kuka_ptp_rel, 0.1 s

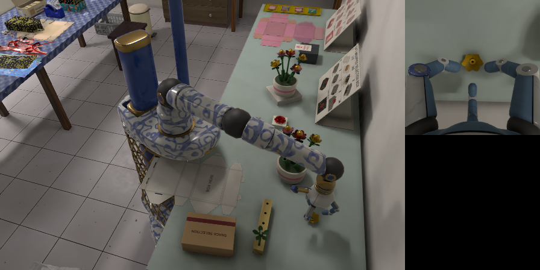R joints 2 77 42 47 -45 68 -62, 674 146 54, 0 0 -100, -5 100 0, 48, tips 0 -32 133, 27 16 133, -28 16 132. Torso joints 595. Base. Camera 887 -537 1085, -55 45 -70, 67 74 -5

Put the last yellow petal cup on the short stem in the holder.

PTP_REL {A1 -0.11, A2 0.42, A3 -0.12, A4 -0.27, A5 -0.05, A6 -0.22, A7 -0.08}
GRIP(48.0)
